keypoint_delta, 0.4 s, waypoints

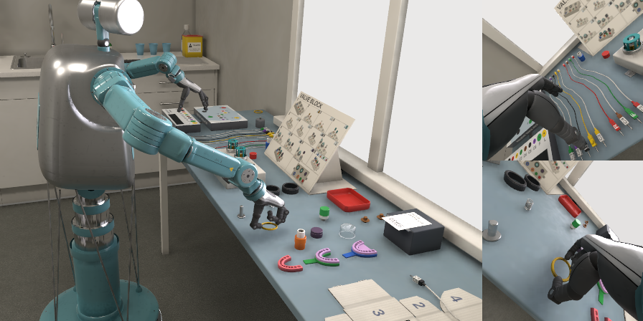R 103 690 1257, -1 100 -1, 90 1 44, 27, tips 16 18 107, 16 77 107, 6 44 65. L -188 551 2031, 0 100 0, -93 0 -37, 96, tips 15 12 123, 21 -106 124, 4 -106 125. Base. Camera 716, 1 36 93, 100 -3 0

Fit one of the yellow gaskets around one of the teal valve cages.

R490432545515501507489500494t500503499i500496499m500500500 L500500500500500499500501499 B500500500
